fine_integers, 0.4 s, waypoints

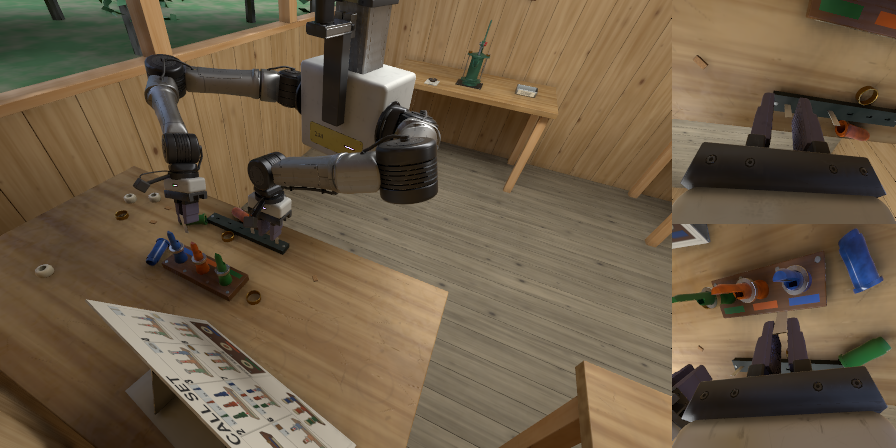R 556 -108 132, 33 30 -89, 20 -95 -25, 12. L 442 71 116, 12 2 -99, 21 -98 0, 24. Base. Camera 827 548 692, -61 -43 -67, -62 78 6
55623,-10807,13203,-27996,-2246,-5249,1167,44176,7112,11646,-31067,-3241,-1864,2382,0,0,0

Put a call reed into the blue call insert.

58572,-11327,12607,-27729,-2188,-5398,997,38167,4142,7984,-30964,-3228,-2816,2381,-22,1,2
